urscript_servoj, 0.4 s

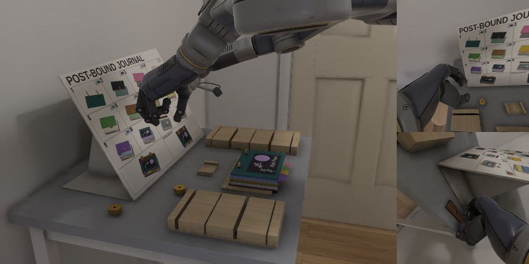R joints 38 64 -87 33 121 -56 -125, 647 -272 -1, 45 0 -89, 0 100 0, 8, tips 17 30 106, 18 63 107, 6 43 73, -9 40 64, -21 39 58. L joints 61 91 -100 124 47 -61 100, 460 161 191, 9 -33 -94, -95 -30 1, 26, tips 15 -26 124, 24 -67 125, 7 -67 126, -10 -41 66, -22 -39 60. Torso joints 598. Base. Camera 181 812 414, 29 -89 -34, -95 -30 -3
servoj([0.6609, 1.1235, -1.5207, 0.5723, 2.1137, -0.9858, -2.1805]) # right
rq_move(233) # right
set_thumb([0.017, 0.030, 0.106]) # right
set_index([0.018, 0.063, 0.107]) # right
set_middle([0.006, 0.043, 0.073]) # right
set_ring([-0.009, 0.040, 0.064]) # right
set_little([-0.021, 0.039, 0.058]) # right
servoj([1.0612, 1.5935, -1.7461, 2.1584, 0.8262, -1.0703, 1.7535]) # left
rq_move(186) # left
set_thumb([0.015, -0.026, 0.124]) # left
set_index([0.024, -0.067, 0.125]) # left
set_middle([0.007, -0.067, 0.126]) # left
set_ring([-0.010, -0.041, 0.066]) # left
set_little([-0.022, -0.039, 0.060]) # left
set_torso([0.598])
set_base([0.000, 0.000, 0.0000])

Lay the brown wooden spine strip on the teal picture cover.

servoj([0.6730, 1.1297, -1.5247, 0.5942, 2.1031, -0.9852, -2.1637]) # right
rq_move(255) # right
set_thumb([0.018, 0.033, 0.105]) # right
set_index([0.019, 0.059, 0.106]) # right
set_middle([0.006, 0.043, 0.068]) # right
set_ring([-0.009, 0.040, 0.061]) # right
set_little([-0.020, 0.039, 0.055]) # right
rq_move(185) # left
set_index([0.024, -0.068, 0.125]) # left
set_little([-0.021, -0.039, 0.060]) # left
set_base([0.000, 0.000, 0.0001])
